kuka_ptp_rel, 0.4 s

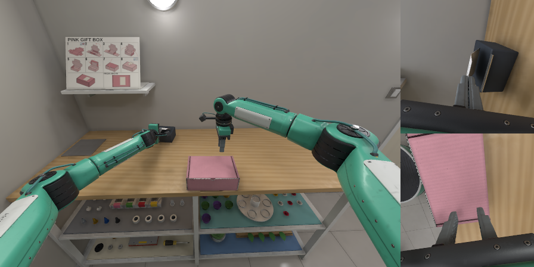R joints 97 14 -92 63 96 -92 -46, 724 -62 178, 0 0 -100, 100 8 0, 34. L joints 72 32 -76 59 10 -27 -22, 951 305 136, 97 0 -26, -26 3 -97, 0. Torso joints 628. Base. Head 3 30. Camera 148 6 583, 86 5 -50, 5 -100 0

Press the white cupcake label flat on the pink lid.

R: PTP_REL {A1 -0.09, A2 -0.05, A3 -0.04, A4 -0.08, A5 -0.04, A6 0.07, A7 -0.04}
L: PTP_REL {A1 -0.71, A2 2.56, A3 0.34, A4 15.08, A5 -3.17, A6 -13.47, A7 4.06}
SET_torso({t1 1.0})
